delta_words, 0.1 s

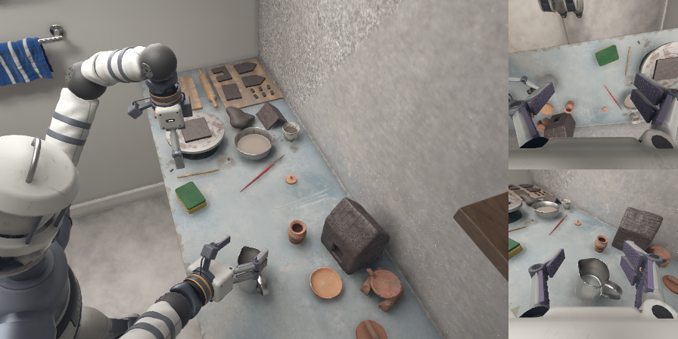R -26 742 402, 55 37 75, 83 -16 -53, 93. L -184 611 602, 0 100 0, -21 0 98, 120. Camera 907, 0 75 66, 100 0 0

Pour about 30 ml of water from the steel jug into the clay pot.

R right 1 down 6 away 1 tipaway 1 cw 9 tipleft 3 L right 0 tipaway 0
